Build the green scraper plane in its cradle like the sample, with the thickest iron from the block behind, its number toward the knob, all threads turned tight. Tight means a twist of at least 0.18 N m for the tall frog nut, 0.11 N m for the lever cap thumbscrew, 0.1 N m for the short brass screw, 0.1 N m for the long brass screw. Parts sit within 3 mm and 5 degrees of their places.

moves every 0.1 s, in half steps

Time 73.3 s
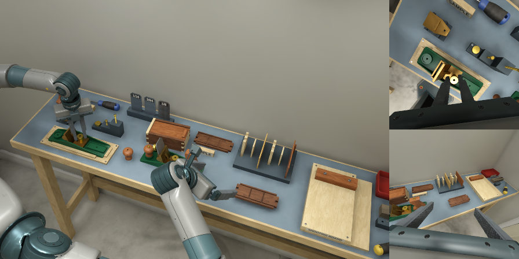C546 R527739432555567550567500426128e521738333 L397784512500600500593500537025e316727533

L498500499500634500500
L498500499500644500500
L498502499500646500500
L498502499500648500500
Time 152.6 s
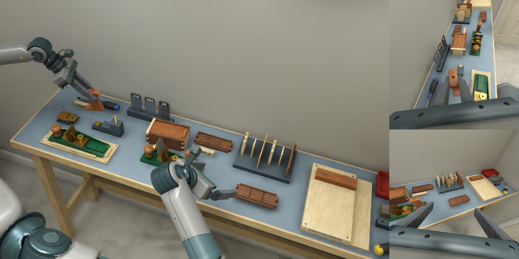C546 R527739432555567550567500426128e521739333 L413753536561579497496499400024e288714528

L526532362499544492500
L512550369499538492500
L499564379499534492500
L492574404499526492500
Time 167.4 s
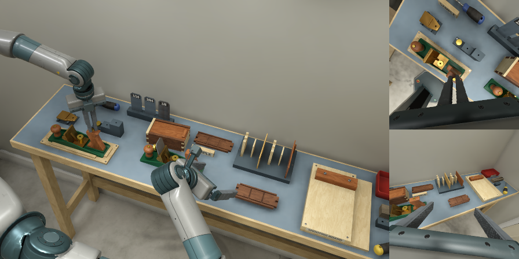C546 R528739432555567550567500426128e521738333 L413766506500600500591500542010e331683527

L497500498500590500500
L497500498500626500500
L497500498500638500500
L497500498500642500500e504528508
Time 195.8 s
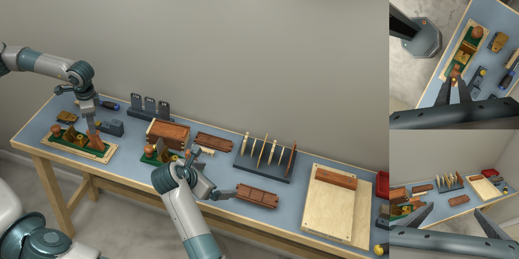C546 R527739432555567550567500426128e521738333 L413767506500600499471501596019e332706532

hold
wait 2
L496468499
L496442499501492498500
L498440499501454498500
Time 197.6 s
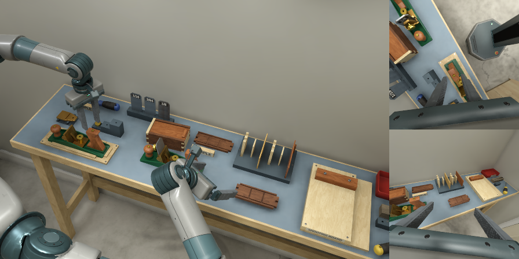C546 R528739432555567550567500426128e521738333 L413759506499600500440499420044e331691529

L497498500501356498500
L497498500501356498500e499474492
L497498500501356498500
L497498498498356499500
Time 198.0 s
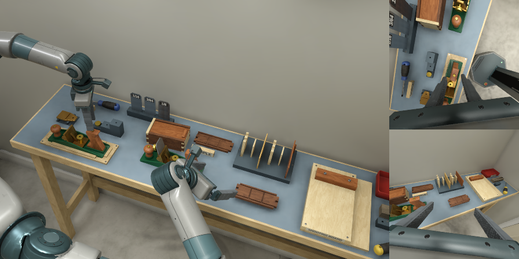C546 R528739432555567550567500426128e521738333 L413759506500600500517500401044e331687528

L497498498498356499500e500470490
L497498500500356500500
L497498500500356500500
L497498500500356500500
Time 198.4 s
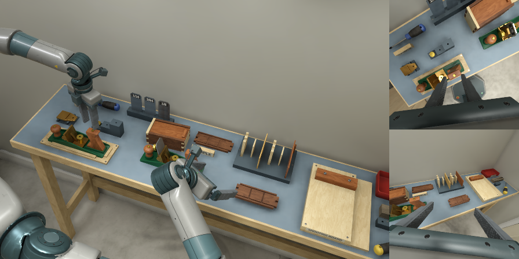C546 R527739432555567550567500426128e521738333 L413759506500600500577500436044e330682526

L498500503500360500500e506468487
L500508526505386504500
L503516551508418509500
L504524572512442514500
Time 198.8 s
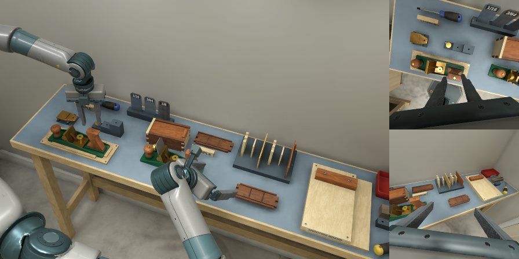C546 R527739431555567550567500426128e521738333 L413760509498600501600502509044e332677525

L505526581513452516500
L505528581513456516500
L503526582513456516500
L503526582515458517500
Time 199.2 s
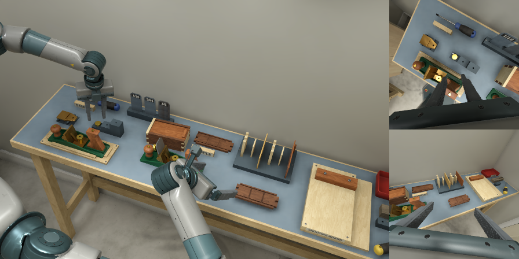C546 R528739432555567550567500426128e521738333 L414764521489599505594509532044e339679524

L503524582516458515500
L505526581516458515500
L503526582517458514500
L503526582520458513500
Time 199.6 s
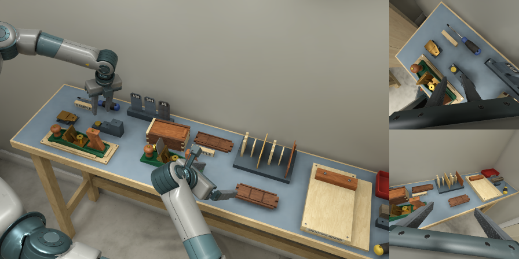C546 R528739432555567550567500426128e521738333 L416769536477597509581514557044e349682523

L503526582520458513500
L505524581523460513500
L505524581523460513500
L505524581524460512500
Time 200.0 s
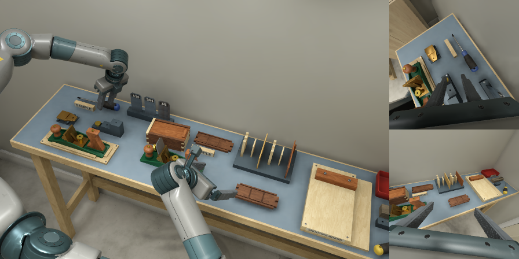C546 R528739432555567550567500426128e521738333 L417773549467593513564512576044e359687521

L505524581524460512500
L505524581524460512500
L503526579524462512500
L495536567520470511500
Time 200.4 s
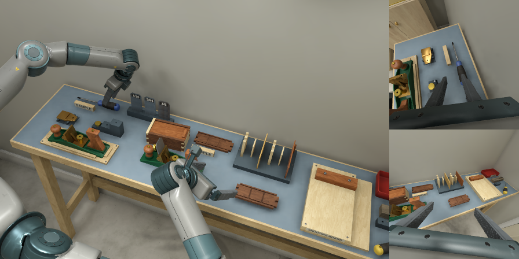C546 R528739432555567550567500426128e521738333 L418777563457589516544505590044e372696518

L484544552517478508500e543578491
L482536532
L485522516506494502500
hold
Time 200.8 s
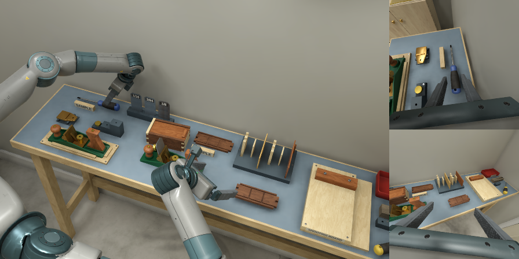C546 R528739432555567550567500426128e521738333 L417784570452586517535500594044e376705517

hold
L498498499
hold
hold
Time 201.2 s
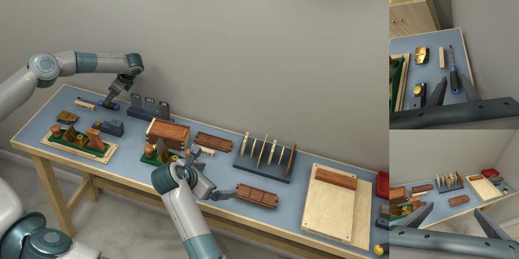C546 R528739431555567550567500426128e521738333 L417784570452586518534500594044e376705517

L485522503
L475542506
L471552508
L474546507
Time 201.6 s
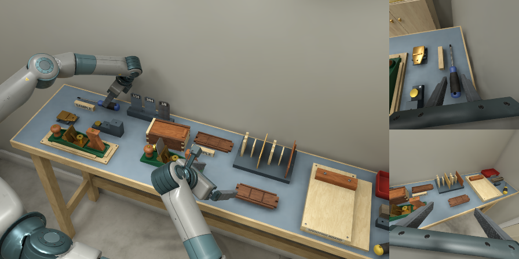C546 R528739432555567550567500426128e521738333 L414789571451586518534500594044e375707519

L481536505
L482526503
L486516502
hold
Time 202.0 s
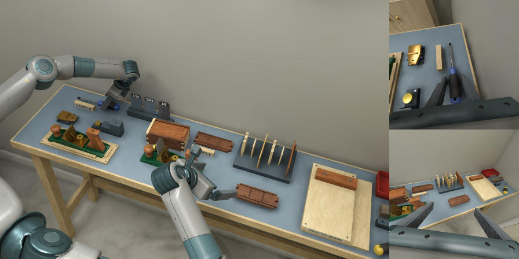C546 R528739432555567550567500426128e521738333 L411794572452586518534500594044e373710520

hold
L497500498500500500460
L498498499500500500460
L498498499500500500468
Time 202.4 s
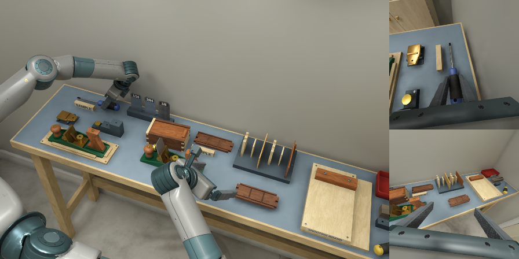C546 R528739432555567550567500426128e521738333 L411795572452586518534500594032e373710520

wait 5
L497498498
hold
hold
L495458496500500497500
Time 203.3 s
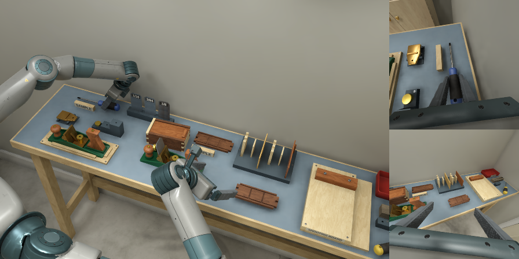C546 R528739432555567550567500426128e521738333 L411795572452586518534500594032e373710520

L493416492498500496500
L489376488496500492500
L485362483493500489500
L482358481492500488500
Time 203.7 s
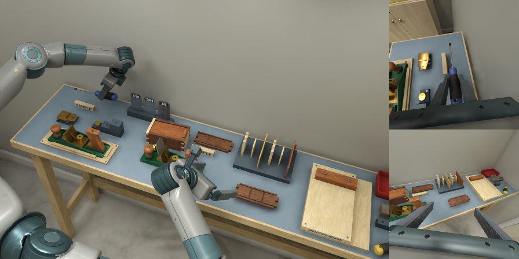C546 R527739431555567550567500426128e521738333 L410776570456588516535500594032e367699521

L482358481492502488500
L480358477491502485500
L477362471489502481500
L469374462484502475500e413424500
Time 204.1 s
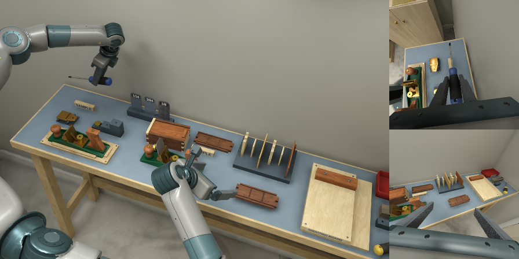C546 R528739432555567550567500426128e521738333 L408756567462592513536502593032e356684522

L463390453481502467500
L457420445477504461500
L455448441475504457500
L453474440475504457500
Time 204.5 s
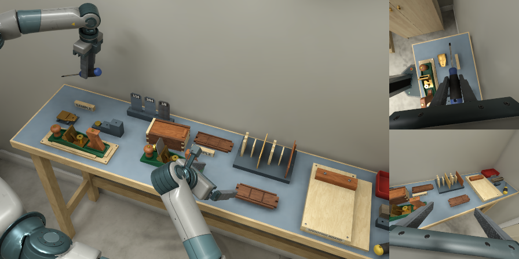C546 R527739432555567550567500426128e521738333 L401741558485599501539505592032e335675523

L455488441477504456500
L455496441477504456500
L456498439475504454500
L456498439475504454500
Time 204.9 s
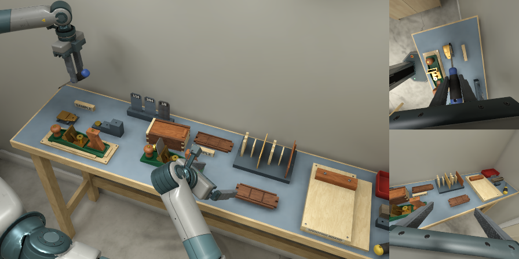C546 R527739432555567550567500426128e521738333 L394740548509599488543506590032e311679525

L456498439478504454500
L455496441478504454500
L455494441478504454500
L453492440478502454500
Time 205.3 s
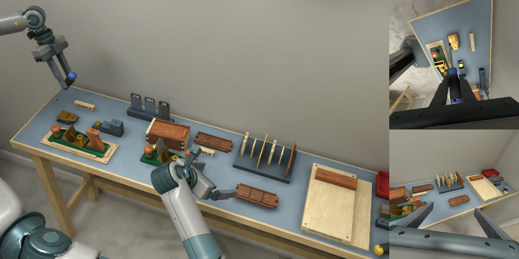C546 R527739432555567550567500426128e521738333 L388740540531592478546506589032e288689524

L453492440479502455500
L455490441481502454500
L455488441481504454500
L454484443481504454500
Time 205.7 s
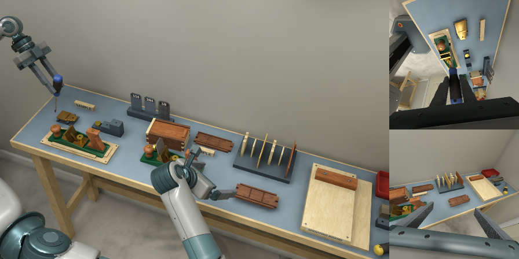C546 R527739432555567550567500426128e521738333 L380738530555576466549503587032e269700518

L454484443481504454500
L457492448484502459500
L464504456486502466500
L477508471490500477500
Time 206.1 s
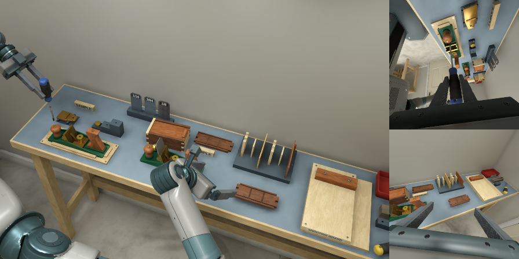C546 R527739432555567550567500426128e521738333 L374737522569560460550500587032e253710509

hold
L495500493498500496500
hold
L500498497
hold
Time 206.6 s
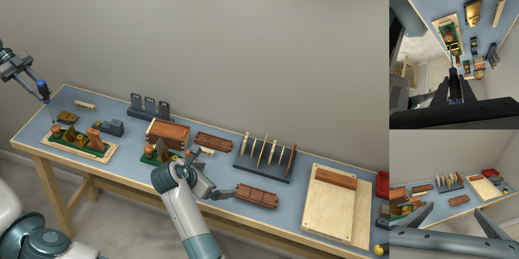C546 R527739432555567550567500426128e521738333 L372738521572556458550500587032e250713507

hold
hold
L502498497
hold
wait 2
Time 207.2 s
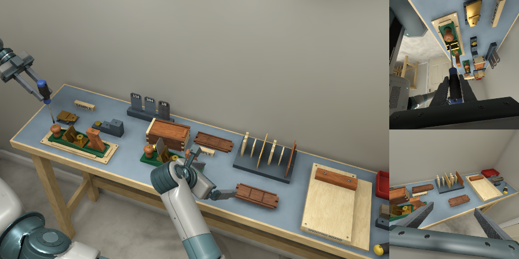C546 R527739432555567550567500426128e521738333 L373738521572556459550500587032e251712507

hold
L497502498
L494506498
L494510498
L496510499
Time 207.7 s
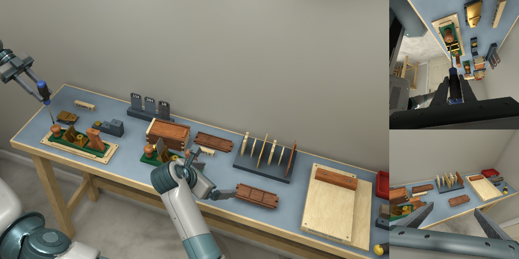C546 R527739432555567550567500426128e521738333 L372739521572556459550500587032e250713507

hold
L500502497
L500500497
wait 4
L498500499
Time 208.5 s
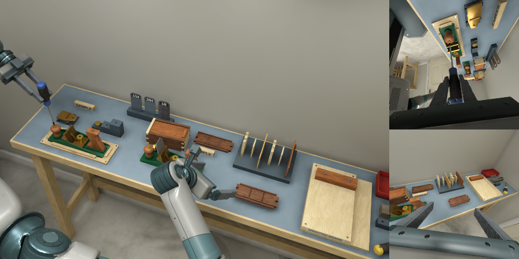C546 R527739432555567550567500426128e521738333 L372740521572556459550500587032e250713507

L498504499
L500506497
L500506497
L500504497
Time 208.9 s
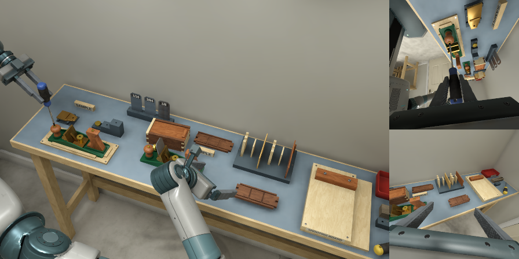C546 R527739432555567550567500426128e521738333 L372741521572556459550500587032e250713507

hold
hold
L500490497
L500480497
L500478497
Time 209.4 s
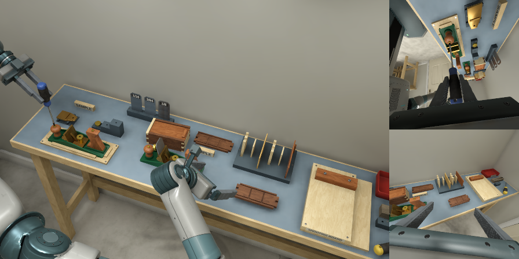C546 R527739432555567550567500426128e521738333 L372741521572556459550500587032e250713507

hold
hold
hold
hold
L500502497
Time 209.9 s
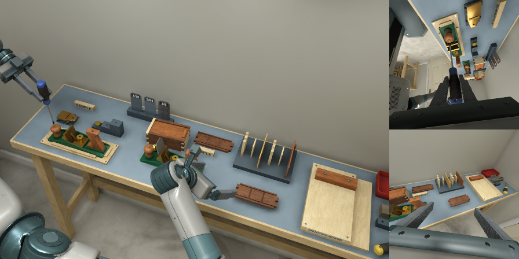C546 R527739432555567550567500426128e521738333 L372739521572556458550500587032e250713507

L500508497
hold
L500504497
hold
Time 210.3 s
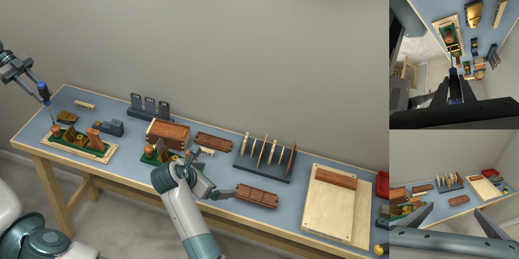C546 R527739432555567550567500426128e521738333 L372740521572556459550500587032e250713507

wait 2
L500500497
L500502497
L500506497
L498506496
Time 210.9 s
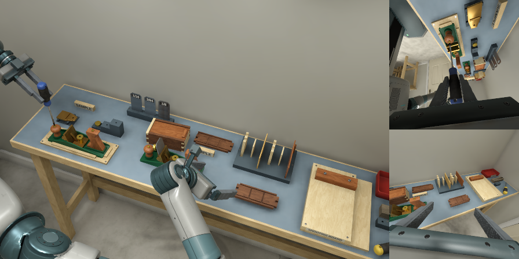C546 R527739432555567550567500426128e521738333 L372741520572556459550500587032e250713507

L498506496
L497506498
L498504499
hold
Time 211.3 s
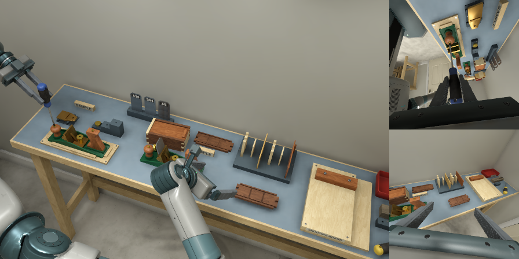C546 R527739432555567550567500426128e521738333 L372742520572556458550500587032e250714507

hold
L500502497500516500500e523488519
L501502496500532500500
L501502496500544500500
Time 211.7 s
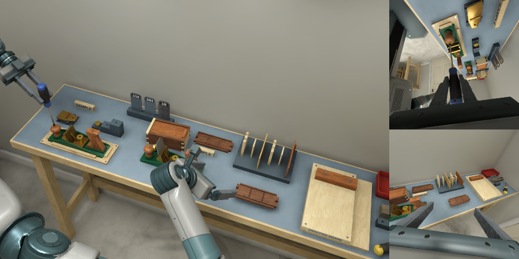C546 R527739432555567550567500426128e521738333 L372742520569555454556500583032e252712509

L501502496502548501500
L498502496503550500500
L497504495501548498500
L498504496501536498500
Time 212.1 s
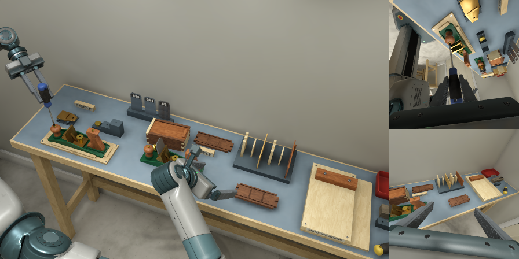C546 R527739432555567550567500426128e521738333 L372742520554556437576501566032e264710517

L498504496
hold
hold
hold
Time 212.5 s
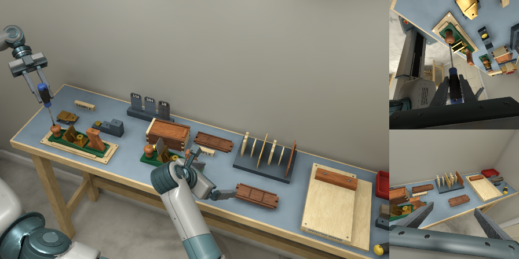C546 R527739432555567550567500426128e521738333 L372742520549556433581500559032e267709519

hold
L500502497500494500500
L501500498501488498500
L500494497501488498500
L498488499
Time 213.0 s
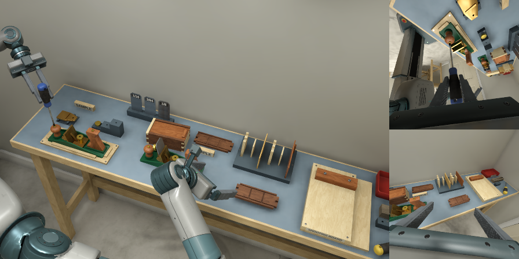C546 R527739432555567550567500426128e521738333 L372742520552555435578500563032e265710517

L500486500
hold
hold
L500496497
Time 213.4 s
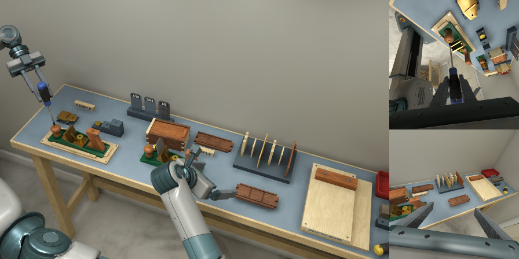C546 R527739432555567550567500426128e521738333 L372741520553556436577500564032e265709517

hold
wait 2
L524474489502492501500
L552450480502486501500
L586440466502478501500e527464511
